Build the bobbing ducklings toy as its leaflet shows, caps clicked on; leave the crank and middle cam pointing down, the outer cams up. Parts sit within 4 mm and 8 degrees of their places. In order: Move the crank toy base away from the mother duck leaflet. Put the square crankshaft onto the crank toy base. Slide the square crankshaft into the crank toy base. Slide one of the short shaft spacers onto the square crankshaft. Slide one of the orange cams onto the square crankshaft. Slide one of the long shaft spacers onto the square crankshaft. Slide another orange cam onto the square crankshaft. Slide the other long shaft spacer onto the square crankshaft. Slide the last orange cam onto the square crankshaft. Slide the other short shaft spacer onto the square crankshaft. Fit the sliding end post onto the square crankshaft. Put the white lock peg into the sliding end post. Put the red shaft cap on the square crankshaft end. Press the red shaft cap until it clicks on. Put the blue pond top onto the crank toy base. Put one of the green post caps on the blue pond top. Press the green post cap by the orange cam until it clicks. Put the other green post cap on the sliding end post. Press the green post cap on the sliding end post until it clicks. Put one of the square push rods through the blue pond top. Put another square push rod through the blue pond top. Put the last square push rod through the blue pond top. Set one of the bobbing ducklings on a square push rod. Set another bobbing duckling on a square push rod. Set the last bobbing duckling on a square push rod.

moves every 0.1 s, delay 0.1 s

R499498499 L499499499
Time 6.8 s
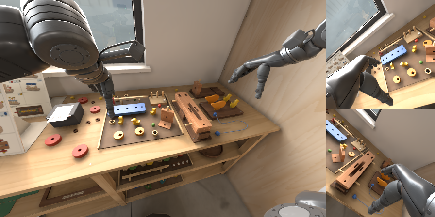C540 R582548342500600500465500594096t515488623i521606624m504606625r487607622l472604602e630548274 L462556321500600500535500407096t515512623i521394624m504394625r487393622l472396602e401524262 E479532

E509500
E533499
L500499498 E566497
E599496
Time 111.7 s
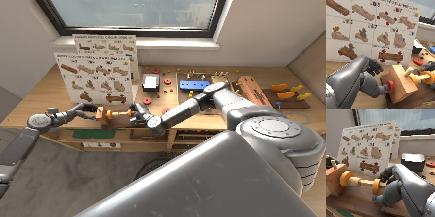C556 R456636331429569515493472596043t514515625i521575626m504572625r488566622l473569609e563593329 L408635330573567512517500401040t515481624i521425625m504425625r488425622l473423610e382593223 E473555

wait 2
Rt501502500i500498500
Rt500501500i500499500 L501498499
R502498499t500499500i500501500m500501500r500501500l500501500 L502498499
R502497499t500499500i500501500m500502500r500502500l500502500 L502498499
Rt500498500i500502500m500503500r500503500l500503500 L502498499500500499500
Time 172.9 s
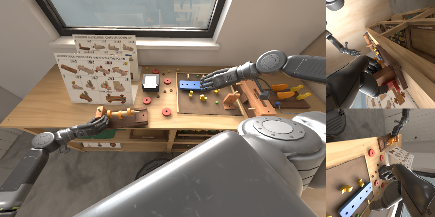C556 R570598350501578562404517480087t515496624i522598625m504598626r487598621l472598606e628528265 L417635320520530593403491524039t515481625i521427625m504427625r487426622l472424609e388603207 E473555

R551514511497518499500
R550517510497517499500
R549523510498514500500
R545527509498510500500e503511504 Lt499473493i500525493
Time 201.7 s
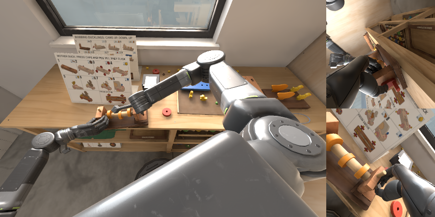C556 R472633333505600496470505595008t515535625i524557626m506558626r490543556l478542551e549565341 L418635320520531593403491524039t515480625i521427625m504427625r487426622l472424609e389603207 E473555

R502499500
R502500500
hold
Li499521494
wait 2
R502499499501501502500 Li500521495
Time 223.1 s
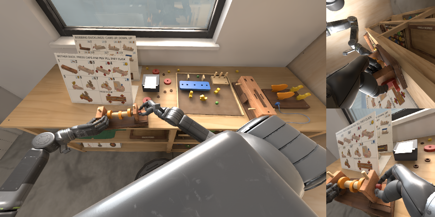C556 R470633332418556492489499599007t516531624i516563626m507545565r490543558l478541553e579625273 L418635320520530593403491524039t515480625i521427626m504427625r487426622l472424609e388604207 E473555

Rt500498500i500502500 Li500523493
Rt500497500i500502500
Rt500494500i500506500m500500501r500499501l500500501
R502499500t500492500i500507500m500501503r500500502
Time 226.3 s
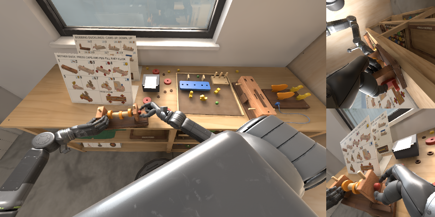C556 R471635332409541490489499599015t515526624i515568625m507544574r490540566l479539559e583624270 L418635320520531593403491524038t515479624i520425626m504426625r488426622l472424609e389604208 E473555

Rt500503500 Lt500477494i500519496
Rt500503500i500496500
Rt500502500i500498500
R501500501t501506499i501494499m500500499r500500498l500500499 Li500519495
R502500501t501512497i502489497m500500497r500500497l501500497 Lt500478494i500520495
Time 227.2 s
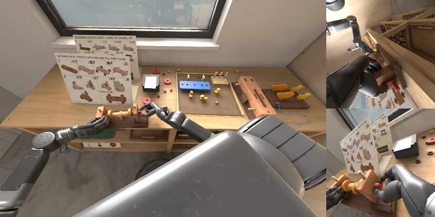C556 R471634332409541490489499599007t516531624i516563625m507544571r490540563l479539557e584624270 L418635320521530593403491524038t515479624i521426626m505427626r488426622l472424609e389604208 E473555

Rt500509498i501491498m500500497r500500497
Rt500504499i500497499m500500497l500500498 Lt500478495m500501499
Rr499501498l499501499
Li499520494
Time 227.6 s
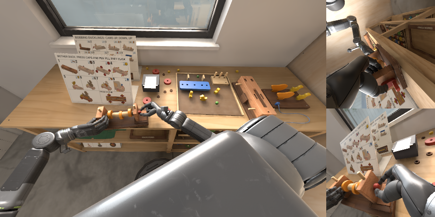C556 R472634332409541490489499599005t516532624i516561625m507544566r490540559l479540553e584624270 L418635320521530593403491524038t515480625i522426626m504427625r488426622l472424609e389604208 E473555

Rt500505499i501495499 Li499521494
Rm500500499r500501499l500500499 Lt500478495
L502499500
Rt500504499i500496499 Lm501500500
Rt500503499i500498499m500500501r500500501l501500501
Rt500502500i500499500r500500502
Rt500501500m500500503r500500503l501499502
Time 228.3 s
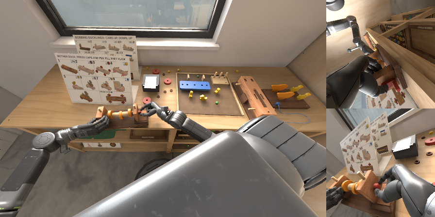C556 R472634332409541490489499599006t516532624i516562625m507544566r490542558l478541553e584624270 L418635320520530593403491524039t515480625i521427625m505427625r488426622l472424609e389604207 E473555

Rt500502500l500499502 Lm499500500
Rt500501500m500500501r500500501l500500501
R499500500i500500499m500500499r500500499l500501499
R498500500t500499500i500501500m500500498
Rt500498500i500502500
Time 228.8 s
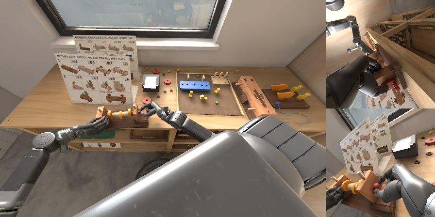C556 R472634332409541490489499599007t516531624i516562625m507544567r490542560l478541554e584624270 L418635320520530593403491524039t515480625i521427625m504427625r488426622l472424609e389604207 E473555

R498500500t500497500i500502500r500500499 Lt500477494
Rt500497500i500503500
R502498501t500493500i500507500m500500502r500500502l500500501
R507496502i500507500l500499504
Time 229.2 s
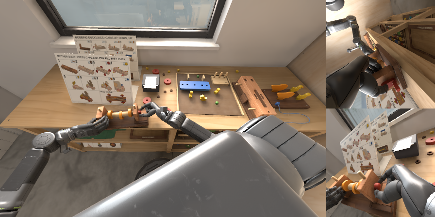C556 R471635332409541490489499599011t515528624i516565625m507544566r490542559l478541554e583624270 L418635320520530593403491524039t515480625i521427625m504427625r488426622l472424609e389604207 E473555

R511493502m499500506
R514492502i499502500m499500506r500500502l500500503
R514492502i499500500r500500502l500500502
R512494502
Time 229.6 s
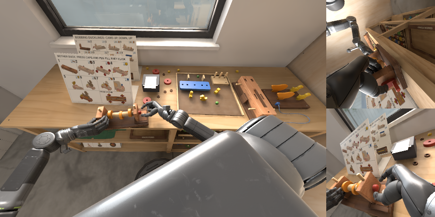C556 R476632333409541490489499599020t515523624i515572625m506544572r490541562l478540557e588621271 L418635320520530593403491524039t515481625i521427625m504427625r488426622l472424609e389604207 E473555

R507495501m500500501r500500502
Rm500500501r500500502
Lt500476494
Rm500500501r500499501l501499501
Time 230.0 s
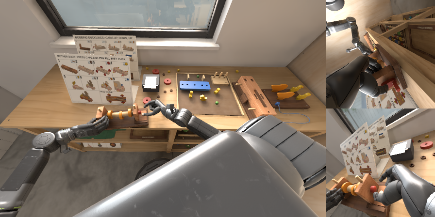C556 R478631333409541490489499599020t515522624i515572625m506543574r490541565l479539559e590620271 L418635320520530593403491524039t515481625i521427625m504427625r488426622l472424609e389604207 E473555

Rr500499501
Li499521495
Rt500497500i500504501m500500503r500500501
Rt499487502i501512502m499504520r500496509l500500502
Rt500475501i501525501m498525543r498509538l501499523
Rt500470499i505527499m497549547r497542554l498520545
Rt500477497i503518498m499558531r497561546l492554543
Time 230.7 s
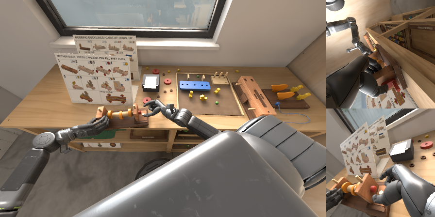C556 R478631333409541490489499599052t515505626i516590627m505553606r490539589l480536572e590620271 L418635320520530593403491524039t515481625i520427626m504427625r488426622l472424609e389604207 E473555

Ri505511497m500536510r498555520l491560523
Rm501520500r501528502l494547500 Li500520494
Ri502503499m500508499r501515498l500521493
R501499501t500502500i500499500m500502499r501504499l501506497 Lt500477494i500519494m500498500r500499500l500499500
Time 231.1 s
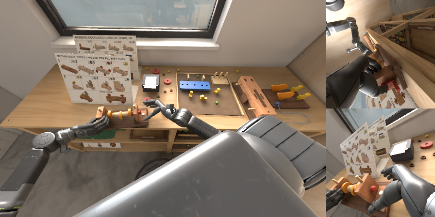C556 R478631333409541490489499599096t515488623i521603625m504601626r487599623l471596607e590620271 L418635320520530593403491524039t515481625i521427626m504427625r488426622l472424609e389604207 E473555

R504496503t500504501i500499500r500501499 Lt500483496i500512496m500493500r500493500l500494500
R508492506t500503501m500497500 Lt500489497i500507497m500489500r500489500l501492500
R517486512500500499500 Lt500491498i500505498
R525481519500500498500 Lt500493498i500503499
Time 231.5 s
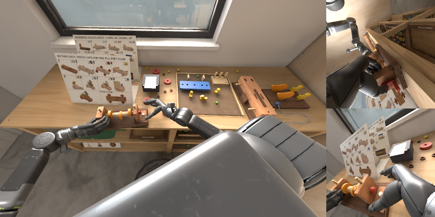C556 R479629334409541490489499599095t515491624i521598626m504603625r488603622l472599605e592619272 L418635320520530593403491524042t515481624i521426625m504421625r487421622l472419609e389604207 E473555

R533479525500501495500 Lt500496499i500503499m501496500r500496500l500497500
R539480530500501492500e535462531 Lt500498500i500501500m501496501
R542481533501502488500e535454533 L501499500t499500500i501500500r500496500e497497500
R544483534501503485500 L500499499t499502501i500499501m500495501
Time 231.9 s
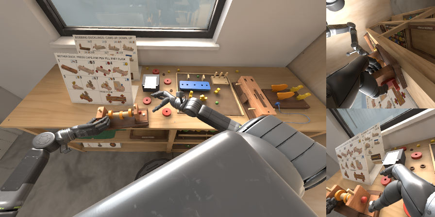C556 R492622343412547491490500599094t515491624i521598627m504602625r488603622l472599605e603608282 L418635320521530593403491524045t516480624i521424624m504418625r488417622l473414609e389604207 E473555

R543486533500503484500 L499499495t499503500i500498500r500496500
R544489534500503484500 L498500491t499505500i500497500
R543492534501503484500 L497499487t500507500i500496500r500499500
R543494534501503484500 L496497483t500507501i500496501m500501500r500502500
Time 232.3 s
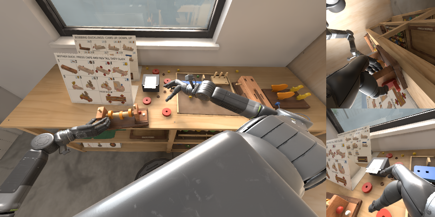C556 R512617359426567495495501600094t515491624i521598627m504602625r488603622l472599605e616582295 L417635317521530593404491525053t515484624i521420625m504413626r488413622l473414609e387602204 E473555

R543497534500503484500 L493493480500501500500t500505500i500496500m500502499
R543499534500503484500 L488488479e498494480
R542502534501503484500 L483483477500502500500e498493480
R542505534501503483500 L480480476500503500500m500501500e499493480
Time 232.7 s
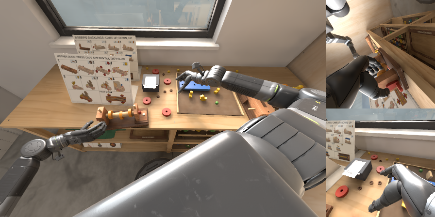C556 R531617373443582498499501600094t515491624i521598627m504602625r488603622l472599605e619565300 L414631309522531593404491526060t515490624i521416625m504415625r488415622l473414609e386599196 E473555

R541510532500503484500 L479479478500503501500e497490483
R540514532500503486500 L482482481e498492485
R537521529500502489500 L487487486500502500500e500496490
R534526527501501492500 L491492491e502500494
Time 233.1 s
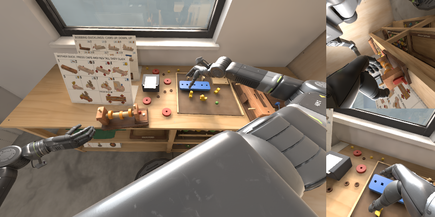C556 R546621385459591500503501600094t515491624i521598627m504602625r488603622l472599605e618566302 L407624301524531592405490529059t515490624i522416625m504416625r488415622l473414609e385596191 E473555

R527528521 L495495496e502501498
R521526516
R512519510
R506512505500501499500
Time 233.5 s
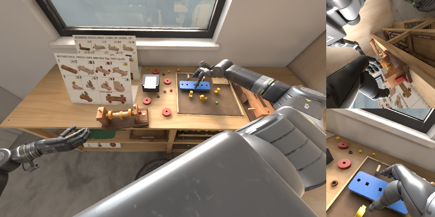C556 R559633395465594501503500600094t515491624i521598627m504602625r488603622l472599605e615574303 L405622299526531592405490530059t515490624i522416625m504416625r488415622l473414609e386597189 E473555

R502505502
R500501501
hold
hold
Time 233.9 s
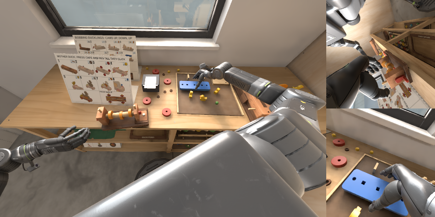C556 R560635396466594501504500600094t515491624i521598627m504602625r488603622l472599605e614576303 L405622299526531592405490530059t515490624i522416625m504416625r488415622l473414609e386597189 E473555

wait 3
L499500500
L498500500
hold
hold
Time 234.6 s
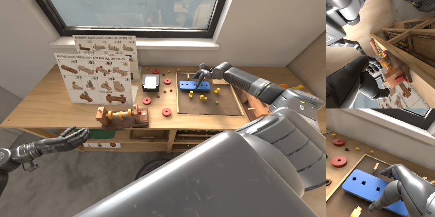C556 R560635396466594501504500600094t515491624i521598627m504602625r488603622l472599605e614576303 L405622299526531592405490530059t515490624i522416625m504416625r488415622l473414609e386597189 E473555

hold
R499505500
R499511500
R499516499500499500500
R499514500t500504500i500504499m500497500r500497500l500497502
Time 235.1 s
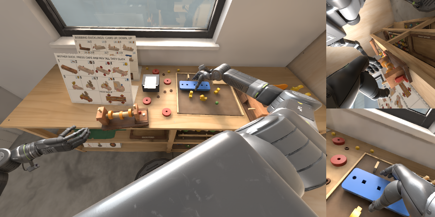C556 R560639396466594501504500600094t515491624i521598627m504602625r488603622l472599605e613578303 L405622299526531592405490530059t515490624i522416625m504416625r488415622l473414609e386597189 E473555

R499511500t500506500i500502499m500495500r500495500l500495502
R499505500i500501499m500495500
Rt500505500i500499499m500495500r500495500l500498501
Rt500506500i500497499m500495500r500495500l500497502
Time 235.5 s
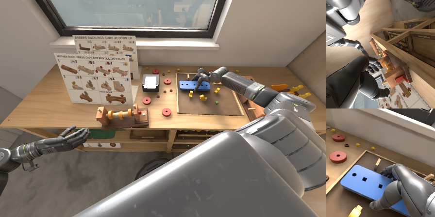C556 R560642396466594501503500600085t515498624i521599626m504597625r488598622l473595607e612580303 L405622299526531592405490530059t515490624i522416625m504416625r488415622l473414609e386597189 E473555

Rt500506500i500496500m500495500r500495500
Rt500506500i500495500m500495500r500495500l500503499
Rt500501500i500494500m500495500r500495500
Rm500501500r499500500
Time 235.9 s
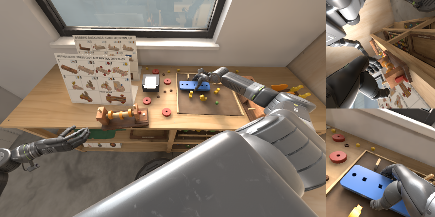C556 R560642396466594501503500600077t515501624i521594625m504593625r488593622l472595607e612580303 L405622299526531592405490530059t515490624i522416625m504416625r488415622l473414609e386597189 E473555

Rt500507501i500499500m500499500r500499500
Rt501520500i500495501m500497500r500499500
Rt501531498i500488501m500493500r500496500
Rt501533497i500484501m500491500
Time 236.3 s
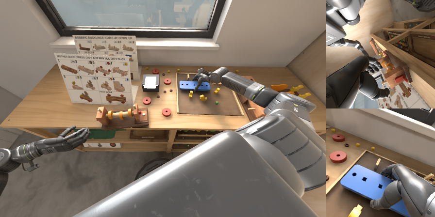C556 R560642396466594501503500600076t516503624i521593625m504593625r487593621l472598606e612580303 L405622299526531592405490530059t515490624i522416625m504416625r488415622l473414609e386597189 E473555

Rm500490499r500495500
R500498500i500483500m500489499
R500496500
R498489499r501494500
R494479497
R488469494501499500500
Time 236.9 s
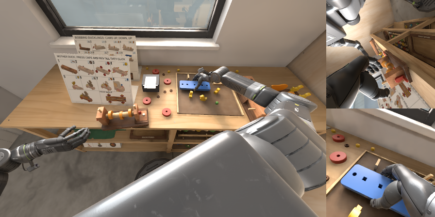C556 R560641395466594501503500600074t516503625i521593625m504593625r487592621l472598606e613579303 L405622299526531592405490530059t515490624i522416625m504416625r488415622l473414609e386597189 E473555

R480463489500498500500
R472460485500497500500
R465461480499497500500
R461465478499497500500
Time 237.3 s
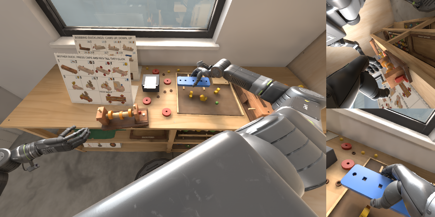C556 R551625391466594500501500600074t516503625i521593625m504593625r488592621l472598606e615572304 L405622299526531592405490530059t515490624i522416625m504416625r488415622l473414609e386597189 E473555

R458468477
R456472475500498500500
R453474474500497500500
R453477474500497500500
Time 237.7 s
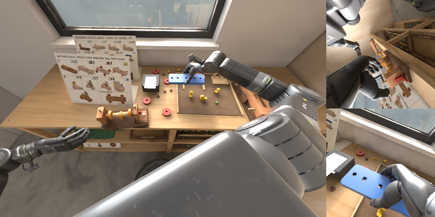C556 R536614382466594499498500600074t516503625i521593625m504593625r488592621l472598606e613574306 L405622299526531592405490530059t515490624i522416625m504416625r488415622l473414609e386597189 E473555

R453480474499497500500
R452482473t499531497r500494501
R451483473500498500500
R451485473500498500500
